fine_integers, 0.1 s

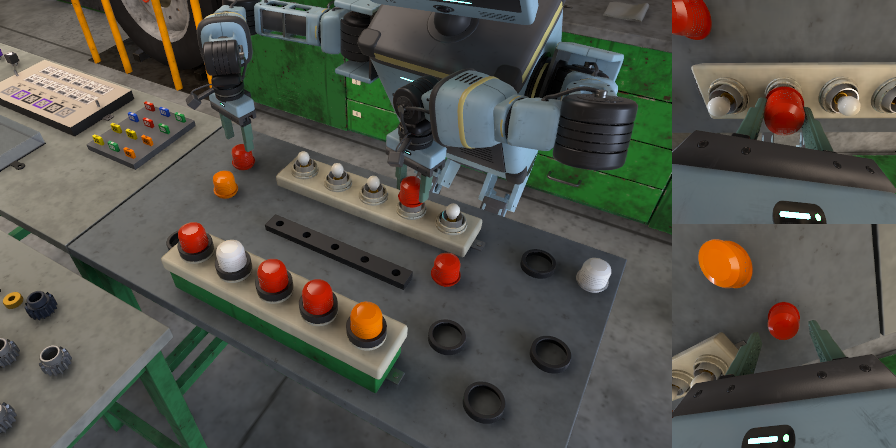R 378 -399 74, 0 0 -100, -17 -99 0, 66. L 328 43 88, 0 0 -100, -17 -99 0, 48. Base. Camera 1087 436 816, -56 -44 -70, -58 81 -4
37848,-39915,7439,-31260,2682,-68,6640,32814,4295,8811,-31306,2607,-53,4815,0,0,0

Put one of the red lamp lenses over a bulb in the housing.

37866,-39894,7453,-31258,2685,-70,6640,32814,4295,8111,-31309,2619,-54,4428,-5,2,0
